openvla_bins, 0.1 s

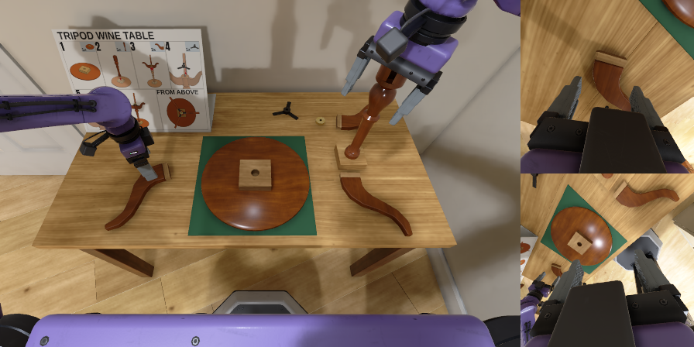R 194 -126 428, -13 49 86, 78 58 -21, 85. L -314 -28 691, 0 53 85, 43 76 -48, 80. Base. Head 0 58. Camera 639, 0 -53 -85

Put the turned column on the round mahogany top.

136 110 128 124 140 149 231 128 128 128 128 128 128 217 128 128 128 128 128
